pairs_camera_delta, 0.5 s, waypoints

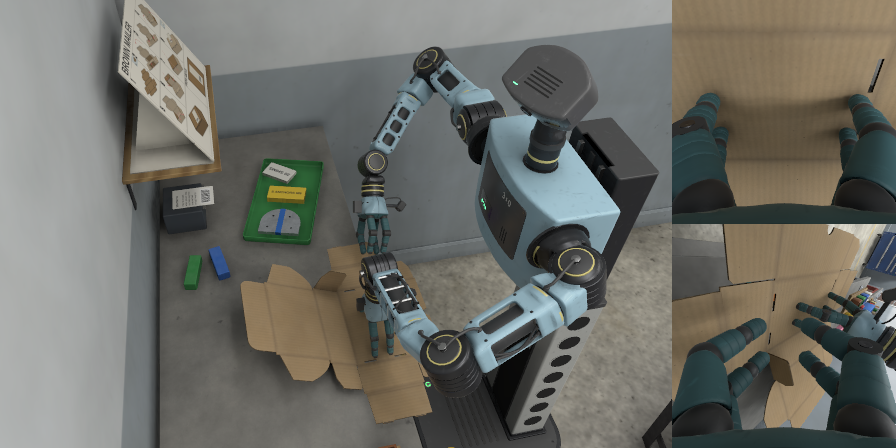R 96 64 1570, 0 100 -6, 31 -6 -95, 30, tips 19 -23 131, 19 23 131, -19 23 131, -19 -23 131. L 96 252 1476, 1 70 72, 21 70 -68, 112, tips 19 66 131, 19 -66 131, -19 -66 131, -19 66 131. Base. Camera 1249, -1 -70 -72

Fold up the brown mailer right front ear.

R: position x=+63 y=+22 z=+61 rotation rx=+3.0 ry=+9.3 rz=-9.9 grip=+1 thumb thumb_x=+0 thumb_y=+0 thumb_z=+0 index index_x=+0 index_y=+0 index_z=+0 middle middle_x=+0 middle_y=+0 middle_z=+0 ring ring_x=+0 ring_y=+0 ring_z=+0 | L: position x=-1 y=+5 z=+3 rotation rx=-0.1 ry=+0.0 rz=+0.6 grip=-11 thumb thumb_x=+0 thumb_y=-1 thumb_z=+0 index index_x=+0 index_y=+4 index_z=+0 middle middle_x=+0 middle_y=+0 middle_z=-1 ring ring_x=+0 ring_y=-2 ring_z=+1 | base forward=+0 left=+0 turn_left=+0.0
